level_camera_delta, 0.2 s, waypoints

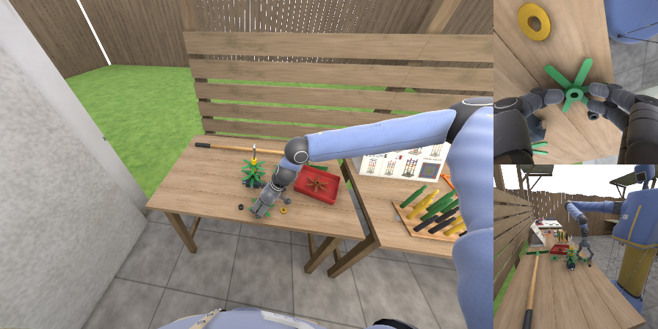R 63 674 428, -28 96 9, -56 -9 -83, 38, tips 0 -31 158, 15 30 160, -15 30 161. Base. Head 1 43. Camera 692, 0 68 73, 100 0 0

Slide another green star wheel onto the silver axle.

R501501500500500500488t500506500i500495500m500495500 B500500500 E499500
